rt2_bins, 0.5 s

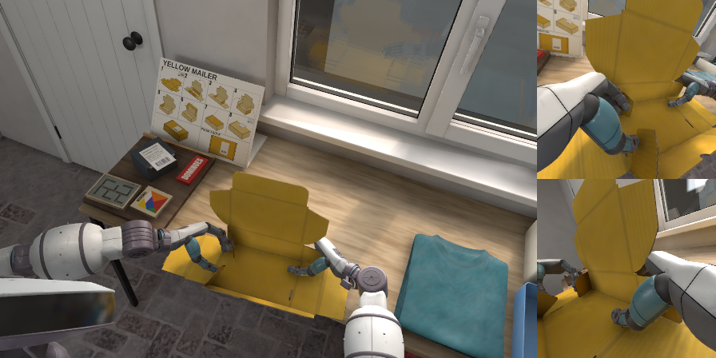R 754 -129 782, -27 79 -55, 80 50 32, 46, tips 31 26 152, 30 94 155, 6 91 155. L 644 63 811, 2 -72 -70, -100 -2 -1, 56, tips 22 -20 153, 30 -96 154, 5 -96 155. Base. Camera 101 -324 1895, 61 27 -75, 43 -90 3

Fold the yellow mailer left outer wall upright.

0 128 128 128 128 128 128 148 128 128 128 128 128 128 128 128 128 99 182 132 83 122 163 119 127 129 129 128 125 129 128 125 128 128 128 128
